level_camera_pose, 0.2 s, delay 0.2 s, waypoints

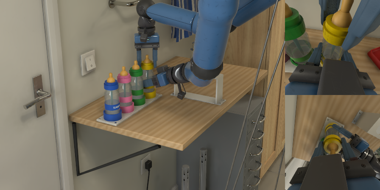R 5 587 1801, 0 100 0, 100 0 6, 50. L 3 663 1803, -75 37 54, 59 1 81, 54. Base. Camera 731, -1 37 93, 100 2 0
R501647700500600500600500506050 L501666701425537554559501581054 B500500500

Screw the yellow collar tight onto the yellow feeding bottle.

R501647700500600500568500427046 L501666701425538554558500581049
